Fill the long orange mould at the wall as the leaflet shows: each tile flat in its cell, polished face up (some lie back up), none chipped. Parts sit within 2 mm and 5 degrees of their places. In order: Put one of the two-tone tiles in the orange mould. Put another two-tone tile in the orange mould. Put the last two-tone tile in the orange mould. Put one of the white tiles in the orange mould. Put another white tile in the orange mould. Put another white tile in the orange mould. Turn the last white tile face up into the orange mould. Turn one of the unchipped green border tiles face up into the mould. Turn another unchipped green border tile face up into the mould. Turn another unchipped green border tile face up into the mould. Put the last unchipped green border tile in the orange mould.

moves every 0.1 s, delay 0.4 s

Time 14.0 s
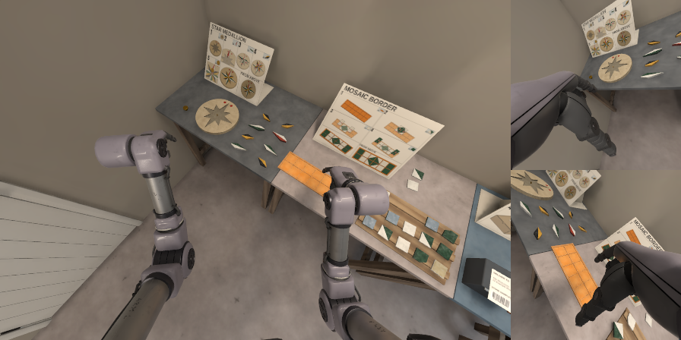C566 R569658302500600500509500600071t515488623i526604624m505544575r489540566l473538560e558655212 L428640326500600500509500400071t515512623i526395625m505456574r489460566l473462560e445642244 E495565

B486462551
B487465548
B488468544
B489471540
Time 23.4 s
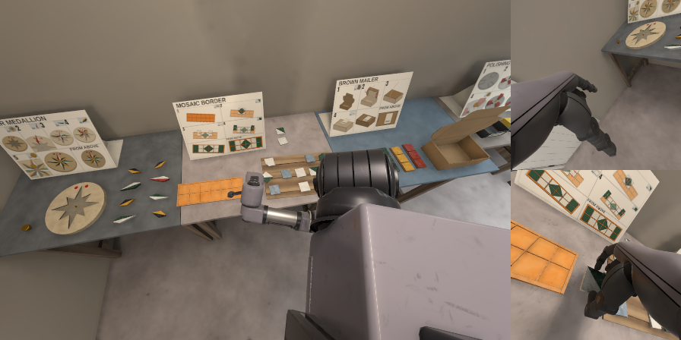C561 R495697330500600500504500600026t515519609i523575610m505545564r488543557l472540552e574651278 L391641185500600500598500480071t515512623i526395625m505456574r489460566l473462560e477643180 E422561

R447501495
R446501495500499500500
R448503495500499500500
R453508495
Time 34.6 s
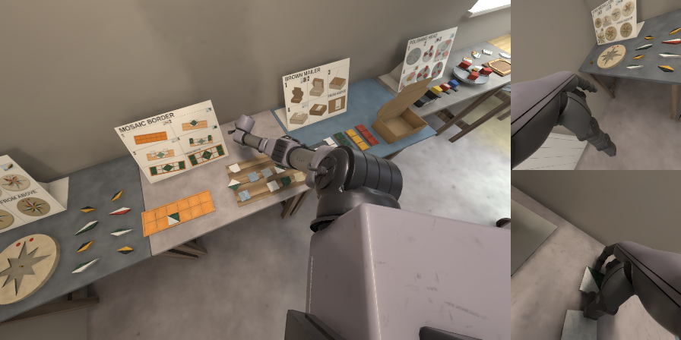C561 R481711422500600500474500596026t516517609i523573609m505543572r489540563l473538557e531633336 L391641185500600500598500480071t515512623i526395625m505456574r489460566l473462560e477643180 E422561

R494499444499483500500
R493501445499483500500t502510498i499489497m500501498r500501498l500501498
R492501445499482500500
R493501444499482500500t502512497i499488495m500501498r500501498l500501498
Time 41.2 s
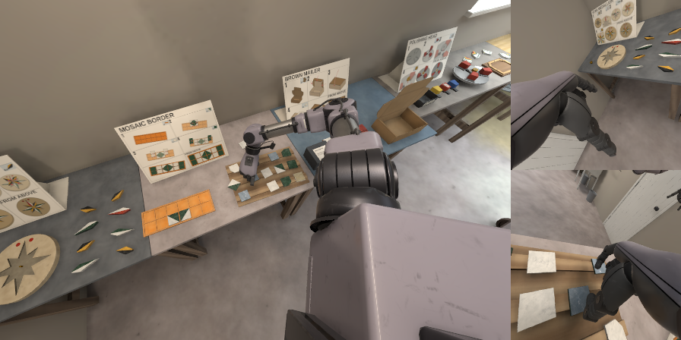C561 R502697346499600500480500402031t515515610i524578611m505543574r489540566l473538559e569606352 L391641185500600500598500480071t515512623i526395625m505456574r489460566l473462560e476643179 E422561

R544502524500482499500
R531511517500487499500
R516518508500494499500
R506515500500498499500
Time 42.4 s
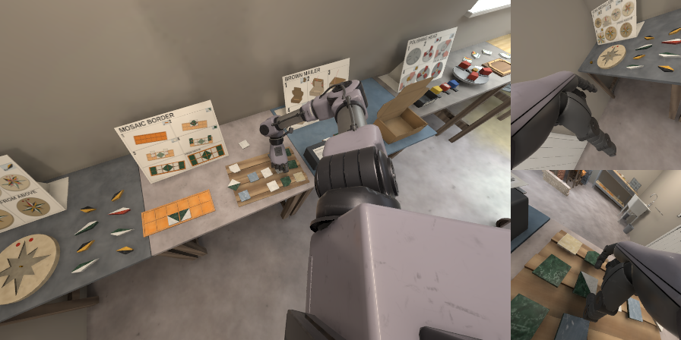C561 R534702363500600500524500403031t515515610i524578611m505543574r489540566l473538559e571595356 L391641185500600500598500480071t515512623i526395625m505456574r489460566l473462560e476643180 E422561

R499521498
R499514499
R499507501
hold
hold
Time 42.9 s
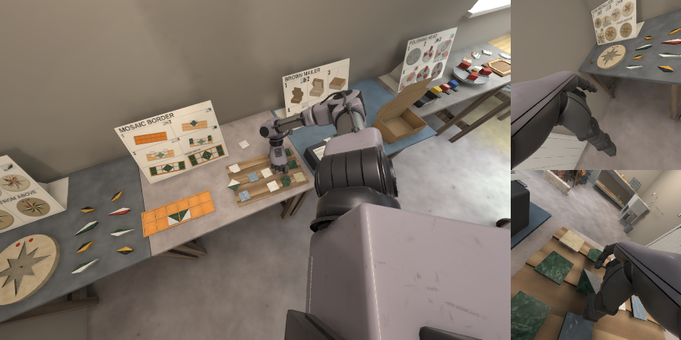C561 R534706363500600500524500403031t515515610i524578611m505543574r489540566l473538559e572603353 L391641185500600500598500480071t515512623i526395625m505456574r489460566l473462560e476643180 E422561

hold
Rt501503498i500497498
Rt500505498i499495498
Rt500504499
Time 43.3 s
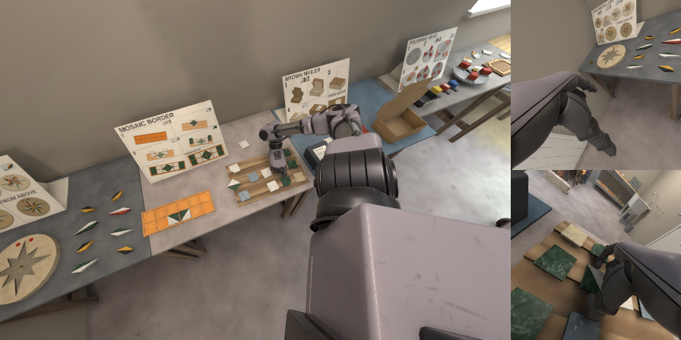C561 R534710363500600500524500403031t515515610i524578611m505543574r489540566l473538559e573610349 L391641185500600500598500480071t515512623i526395625m505456574r489460566l473462560e476643180 E422561

Rt500502500i500499500
Rt501505499i500497499m500500499l500500499
Ri500496499m500500497r500500498l500500498
R500492500500501500500t501506499r500500497l500500497
R500479500t500505500m500500497
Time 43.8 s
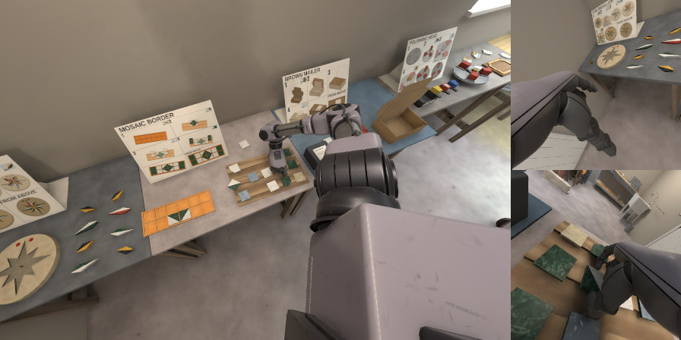C561 R534710363500600500524500403027t515518608i524576610m505543574r489540566l473538559e573609349 L391641185500600500598500480071t515512623i526395625m505456574r489460566l473462560e476643180 E422561

R492470498500503500500i500495499m500500497r500501498l500501498
R477467491500508500500t500506499r500501498l500501498
R462475484499513500500i500493498m500500497r500501498
R453489481499516500500t501507498r500500497l500500498
R449499478499518501500t501508498i499492497m500501498r500501497
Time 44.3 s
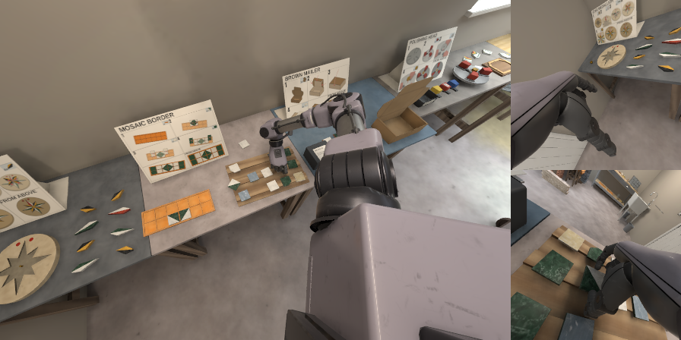C561 R534704363500600501523501403025t515519609i523575610m505543571r489540563l473538557e572602353 L391641185500600500598500480071t515512623i526395625m505456574r489460566l473462560e476643180 E422561

R449502478499518501500
R447501479500518500500t501510498i499490497m500501498r500501498l500501498
R447501480500518500500
R447501479500519501500t502511497i499489496m500500497r500501498
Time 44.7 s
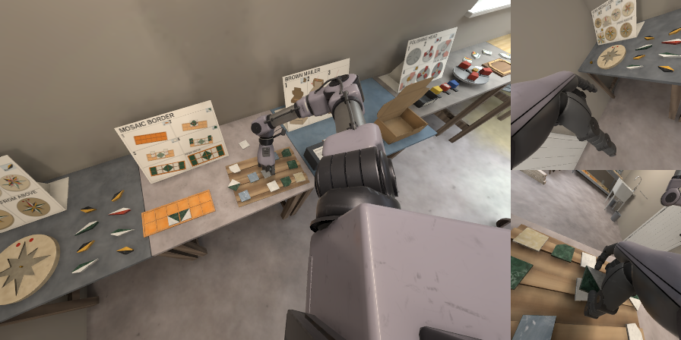C561 R517696356500600500503500400025t515519609i523575610m505543567r488541560l473539554e567592358 L391641185500600500598500480071t515512623i526395625m505456574r489460566l473462560e476643180 E422561

R447501479500519501500
R448501479500518501500l500501499
R449501479500518501500
R448501479501518501500
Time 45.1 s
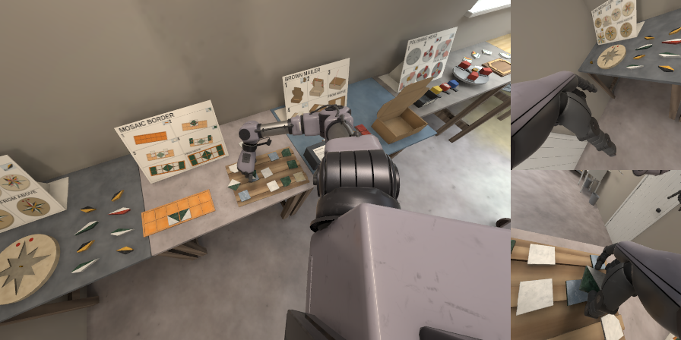C561 R494697347501600500476500403025t515519609i523575610m505545565r488542558l472539552e566612350 L391641185500600500598500480071t515512623i526395625m505456574r489460566l473462560e476643180 E422561

R449501480501518500500
R448501479500518500500
R447501479500518501500
R448501479501518501500
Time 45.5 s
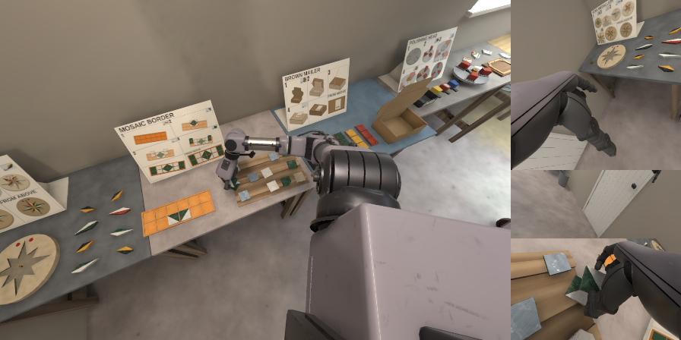C561 R472697338500600499450499413025t515519609i523575610m505544564r488543556l472540551e557630339 L391641185500600500598500480071t515512623i526395625m505456574r489460566l473462560e476643180 E422561

R448501479501518500500
R449501479501518500500
R448501479501519500500
R450501479501518500500
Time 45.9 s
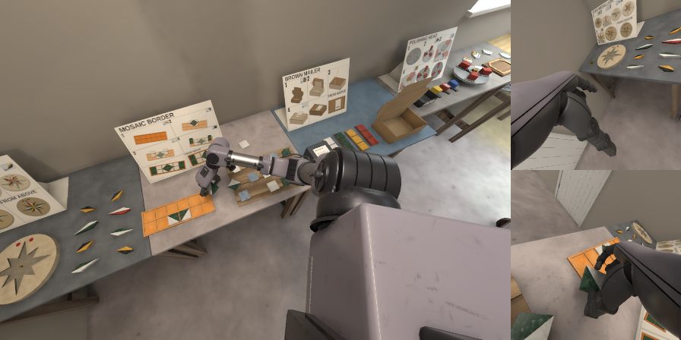C561 R449698329500600499429499430025t515519609i523575610m505544564r488543556l472540551e542644323 L391641185500600500598500480071t515512623i526395625m505456574r489460566l473462560e476643180 E422561

R449501479501518501500
R452506481502517501500
R457514483502515500500
R469521487501511500500
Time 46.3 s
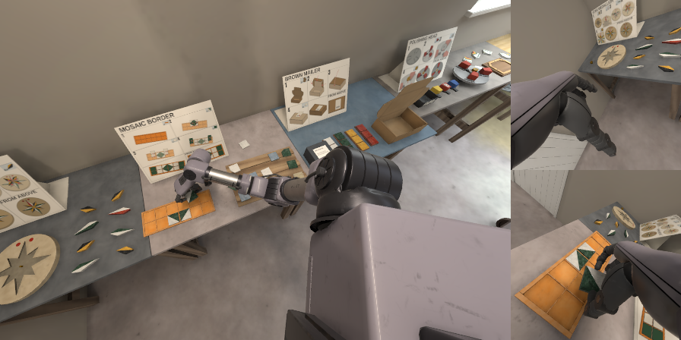C561 R427698320501600499412500452025t515519609i523575610m505544564r488543556l472540551e523649306 L391641185500600500598500480071t515512623i526395625m505456574r489460566l473462560e476643180 E422561

R484526493
R497522499
R501512500501501501500
hold
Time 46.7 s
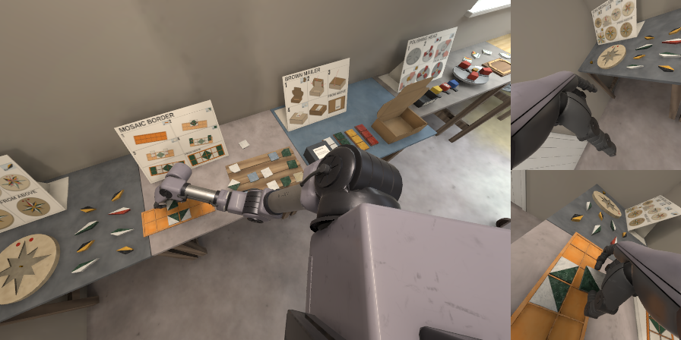C561 R407702312501600499403500474025t515519609i523575610m505544564r488543556l472540551e505646292 L391641185500600500598500480071t515512623i526395625m505456574r489460566l473462560e477643180 E422561

hold
hold
hold
hold
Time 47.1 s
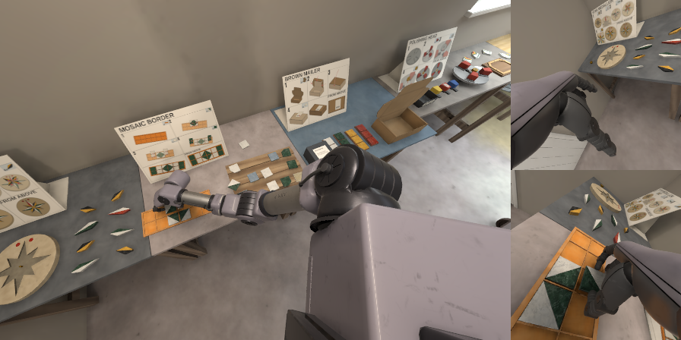C561 R405709311500600500403500477025t515519609i523575610m505544564r488543556l472540551e500644290 L391641185500600500598500480071t515512623i526395625m505456574r489460566l473462560e476643180 E422561

hold
R501504500
R501508500500501500500
R500509500
R500507500
R500504500
hold
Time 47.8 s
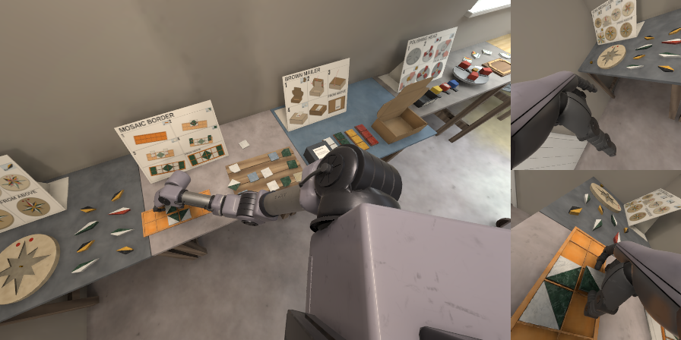C561 R405710311500600500403500477025t515519609i523575610m505544564r488543556l472540551e501644289 L391641185500600500598500480071t515512623i526395625m505456574r489460566l473462560e476643180 E422561

hold
Rt501506499i500495499
R500499500t499500500i500499500
Rt500499500i500501500
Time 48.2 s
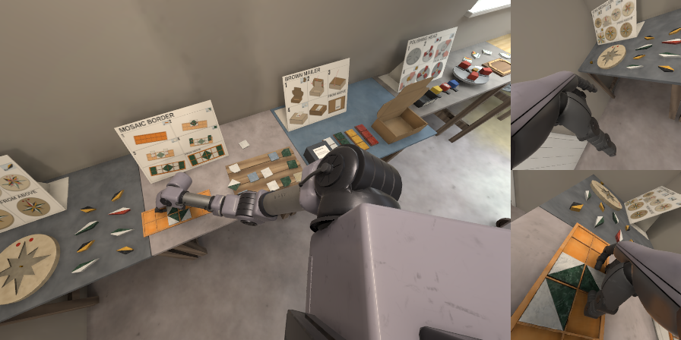C561 R405712311500600500402500478025t515519609i523575610m505544564r488543556l472540551e500644289 L391641185500600500598500480071t515512623i526395625m505456574r489460566l473462560e476643180 E422561

R500499500
R500498500t500498500i500502500
R500495500t500496501i500503502m500499504r500498504l500499503
R501485500i500502501m500500506r500498506l501498505
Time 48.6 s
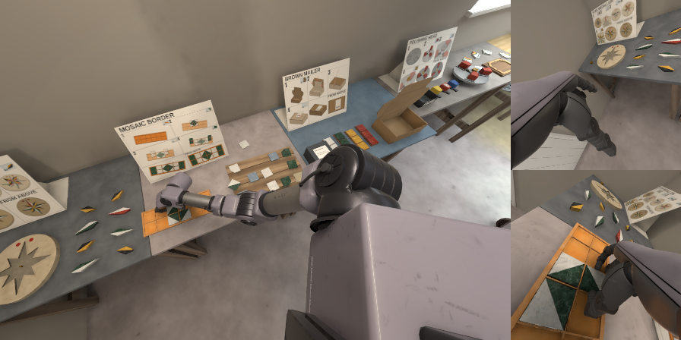C561 R405712311500600500402500478025t515519609i523575610m505544564r488543556l472540551e500644289 L391641185500600500598500480071t515512623i526395625m505456574r489460566l473462560e476643180 E422561

R504476501500499500500m500500506r500497507l501498506
R517473507500495500500m500500506r500499505l500498505
R531475514500491500500m500500505r500499504
R541486518499488499500l500500502
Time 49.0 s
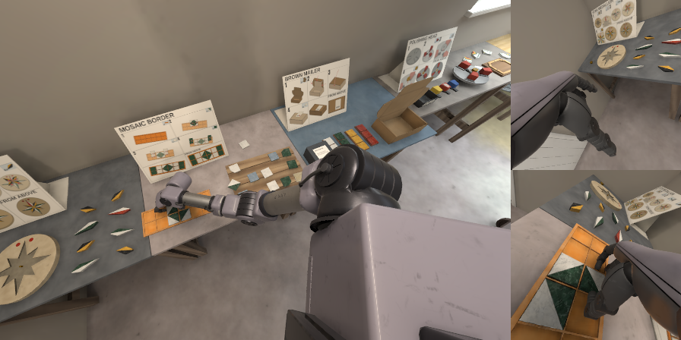C561 R405711311500600500402500478028t515517609i524577610m505544564r488543557l472540552e501644289 L391641185500600500598500480071t515512623i526395625m505456574r489460566l473462560e476643180 E422561

R545495519499486499500m500500502l500500501
R547498519500486500500
R548498520500486500500
R548498520499486499500
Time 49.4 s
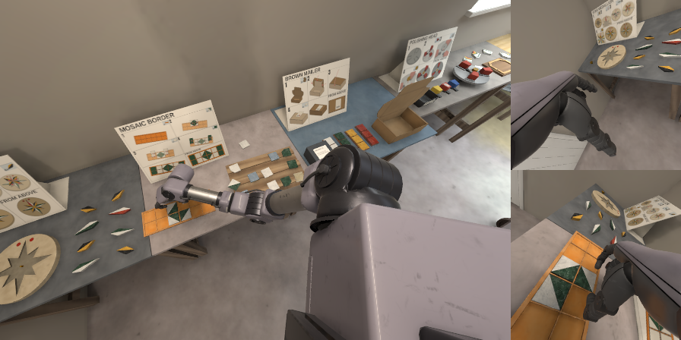C561 R412700314499600501404500471031t515515610i524578611m505544572r489540565l473537558e509648292 L391641185500600500598500480071t515512623i526395625m505456574r489460566l473462560e476643179 E422561

R547498520499486499500
R548498521499486499500
R548498520499486499500
R548498521499486500500
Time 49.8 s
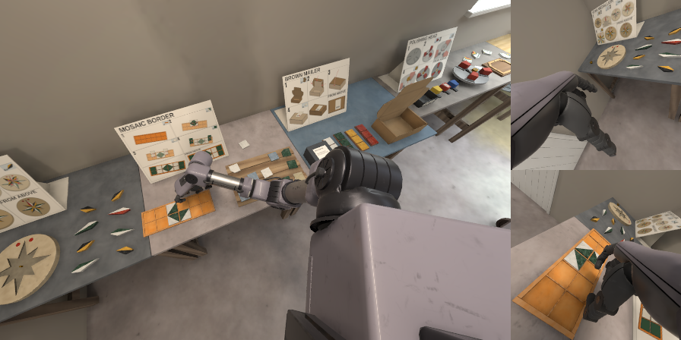C561 R432698322499600501412500452031t515515610i524578611m505544574r489540566l473537559e527650306 L391641185500600500598500480071t515512623i526395625m505456574r489460566l473462560e476643179 E422561

R547499520499486500500
R546500520499486499500
R543503518500487500500
R529512513500492500500
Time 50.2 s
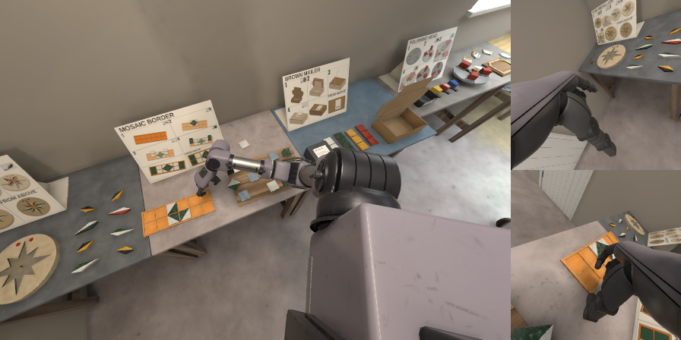C561 R453697330500600501424501435031t515515610i524578611m505544574r489540566l473537559e546644323 L391641185500600500598500480071t515512623i526395625m505456574r489460566l473462560e476643179 E422561

R514518506499496499500
R503513500
hold
R501500502
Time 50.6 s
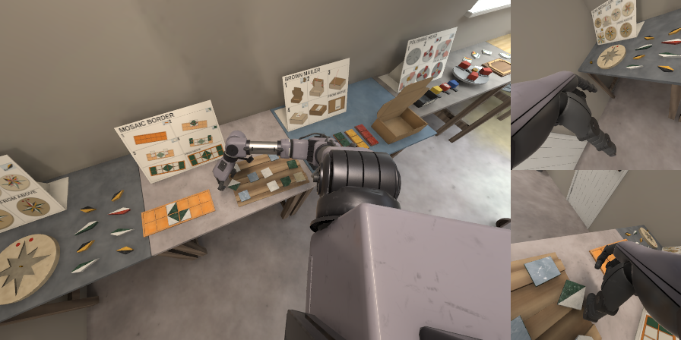C561 R473697338500600501439500420031t515515610i524578611m505544574r489540566l473537559e561630338 L391641185500600500598500480071t515512623i526395625m505456574r489460566l473462560e476643179 E422561

hold
hold
hold
hold
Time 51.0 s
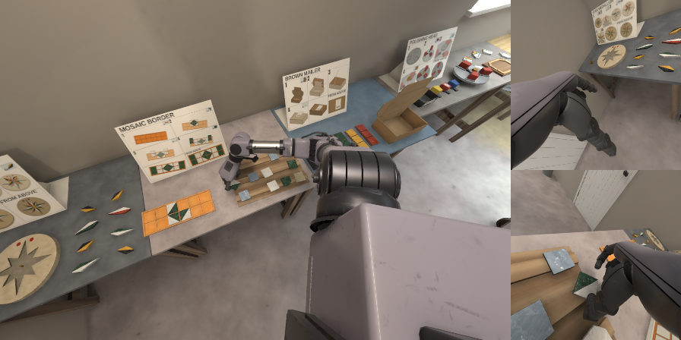C561 R476702340500600500442500418031t515515610i524578611m505544574r489540566l473537559e561630338 L391641185500600500598500480071t515512623i526395625m505456574r489460566l473462560e476643180 E422561

hold
R500510500
R499520499500499500500
R499520498
R499514499
R500507501
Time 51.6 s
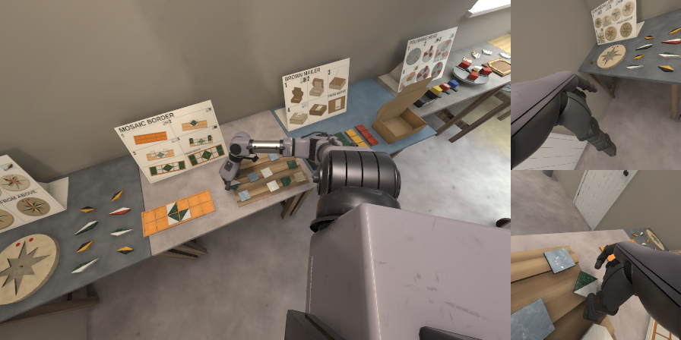C561 R476703340501600500442500418031t515515610i524578611m505544574r489540566l473537559e561630338 L391641185500600500598500480071t515512623i526395625m505456574r489460566l473462560e476643180 E422561

hold
hold
R500500500
Rt501501499i500499499
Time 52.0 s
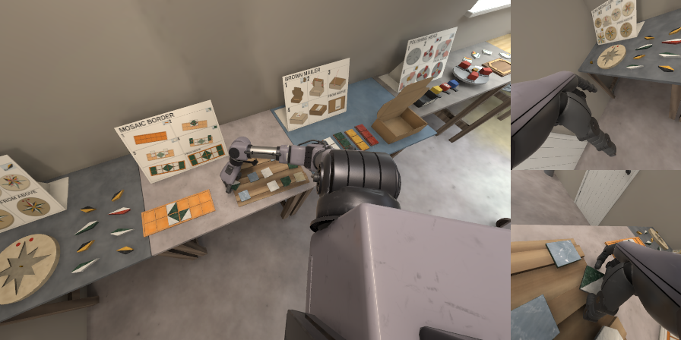C561 R476710340501600500443500418031t515515610i524578611m505544574r489540566l473537559e558635333 L391641185500600500598500480071t515512623i526395625m505456574r489460566l473462560e476643180 E422561

Rt501504499i500495499
hold
Rt500504499
Rt500501500i500498499
Rt500503499i500496498m500500498r500501498l500500499
R500498500m500500497l500500498
R500487500t500505499i499494499m500500497r500500497l500500497
R498474499500501501500m500500497r500500497
R486468495500505501500t500506499m500500497l500501498
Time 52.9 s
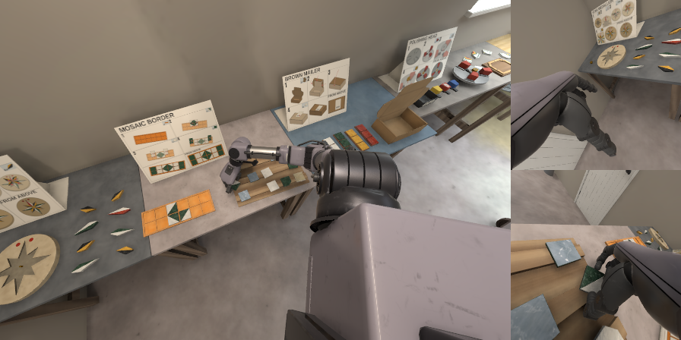C561 R476710340501600500443500418027t516517609i523575610m505544574r489540566l473537559e557636332 L391641185500600500598500480071t515512623i526395625m505456574r489460566l473462560e476643180 E422561

R472471489500510500500t501507498i500493498m500500497r500501498l500501498
R458483482500514500500t501508498i499492497m500500497r500501498
R452496480500516500500t501509498i499491497r500501498l500501498
R449501478500518500500
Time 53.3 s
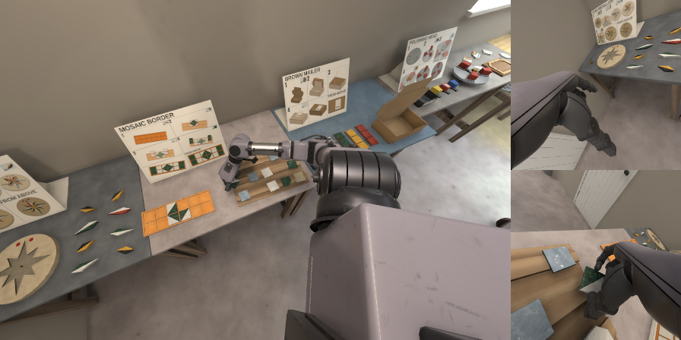C561 R475703339500600500442500419026t515517609i523573610m505544570r489540562l473537556e560632336 L391641185500600500598500480071t515512623i526395625m505456574r489460566l473462560e476643179 E422561

R449502479500518500500t501510498i499490497m500501498r500501498l500501498
R449502479500518500500
R449502479501518500500t502512497i499488496m500501497r500501498l500501498
R449502478501518501500
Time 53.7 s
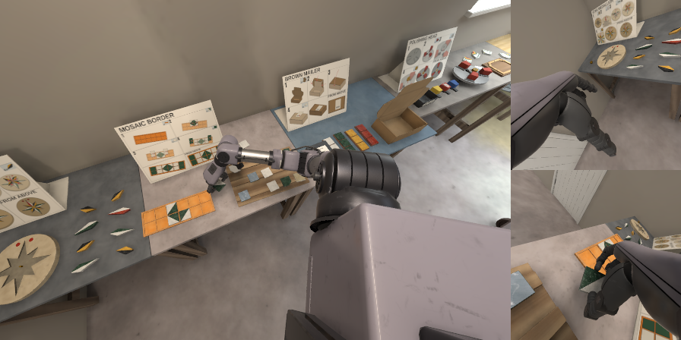C561 R457697332500600500426500433026t515518609i523573610m505544567r488542560l473539554e552639329 L391641185500600500598500480071t515512623i526395625m505456574r489460566l473462560e476643180 E422561

R451504479501517501500
R456511481501515500500m500500499r500500498l500500499
R464519484501512500500
R479524490501508500500
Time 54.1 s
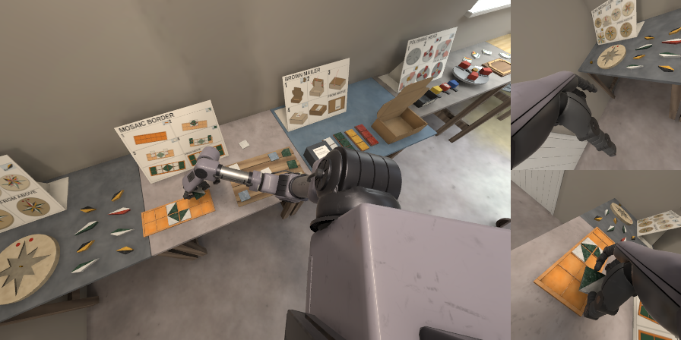C561 R435698323501600500410500456026t515518609i523573610m505545564r488543558l472540552e533650310 L391641185500600500598500480071t515512623i526395625m505456574r489460566l473462560e477643180 E422561

R492525496
R499517500
R500506500
hold
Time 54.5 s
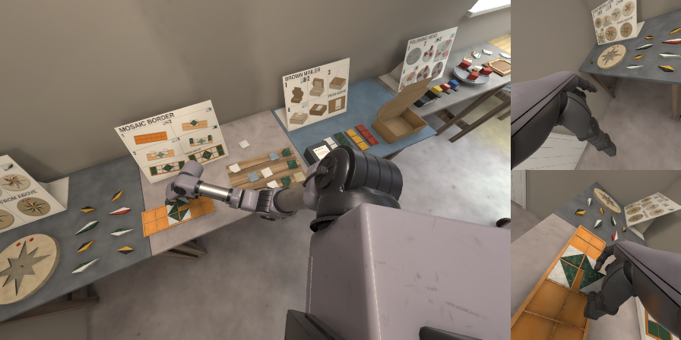C561 R418703316501600499403500475026t515518609i523573610m505545563r488543556l472540551e516650295 L391641185500600500598500480071t515512623i526395625m505456574r489460566l473462560e477643180 E422561

hold
hold
hold
hold
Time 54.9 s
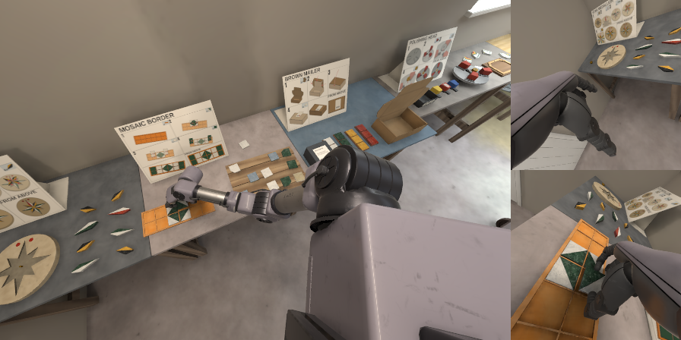C561 R417709315501600500403501477026t515518609i523573610m505545563r488543556l472540551e513649293 L391641185500600500598500480071t515512623i526395625m505456574r489460566l473462560e476643180 E422561

R500505500500501501500
R499509499499502501500
R500509499
R500506500
R500503501
hold
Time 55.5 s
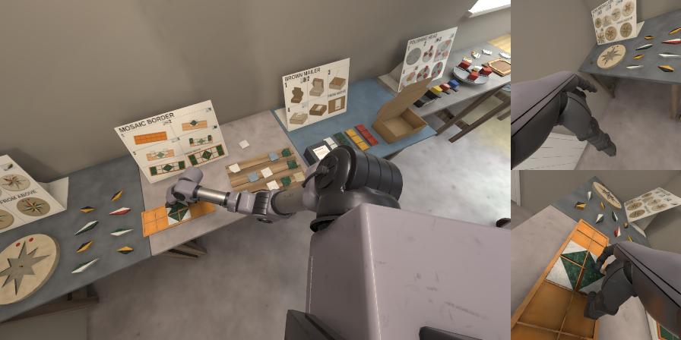C561 R417710315500600500403500477026t515518609i523573610m505545563r488543556l472540551e513650292 L391641185500600500598500480071t515512623i526395625m505456574r489460566l473462560e476643180 E422561

R500501500
hold
Rt501509498i499491497
Rt501503499i500497499
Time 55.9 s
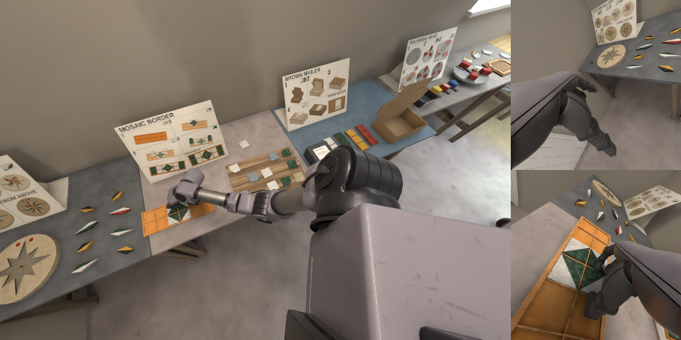C561 R416712315499600499402499478026t515518609i523573610m505545563r488543556l472540551e513649292 L391641185500600500598500480071t515512623i526395625m505456574r489460566l473462560e476643180 E422561

R500500500t500499500i500501500
hold
R500499500t500499500i500502500
R500497500t500498500
R500494500t500497500i500504500m500499502r500499502l500499502
R501485500t500497501i500504501m500499506r500499505l500499504
R504475502500498500500m500498507r500497506l501498505
R515474507500493500500t500500501m500499507r500498506l500498505
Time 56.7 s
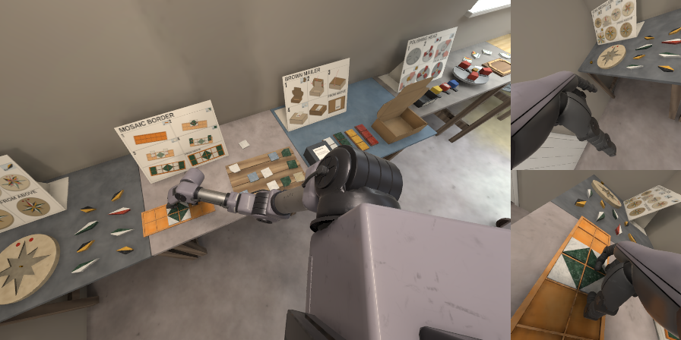C561 R417712315500600499402499478028t515517609i523574610m505545563r488543556l472540551e513649292 L391641185500600500598500480071t515512623i526395625m505456574r489460566l473462560e476643180 E422561

R527478512500487500500m500500505r500499505l500499504
R536486515500483500500m500501504r500500504l500500503
R539494516500481500500l500500502
R538499516499481500500
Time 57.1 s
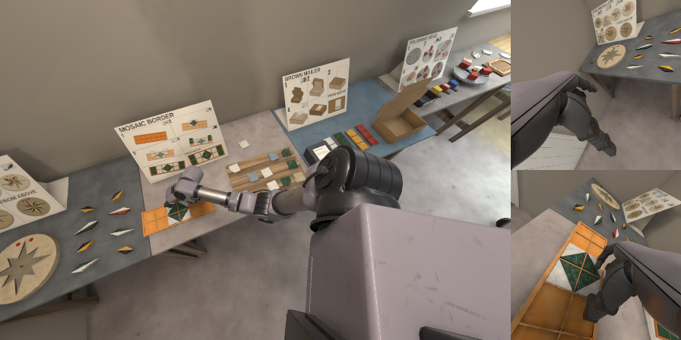C561 R417706316499600500403499477032t515514610i524578611m505543568r488541560l473539554e514650293 L391641185500600500598500480071t515512623i526395625m505456574r489460566l473462560e476643180 E422561

R538499516499482499500r500500501
R538499517499482499500
R538500516499482500500
R539500516500481500500
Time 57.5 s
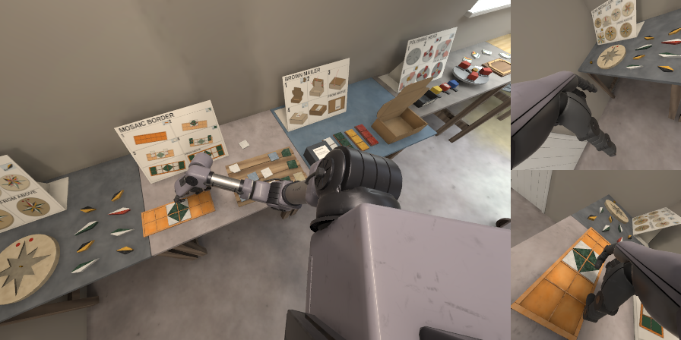C561 R431699321499600500410499456032t515514610i524579611m505544574r489540565l473538559e527651304 L391641185500600500598500480071t515512623i526395625m505456574r489460566l473462560e476643179 E422561

R538499516500482499500
R539499517499481499500
R539499517499481500500
R539499517500482500500
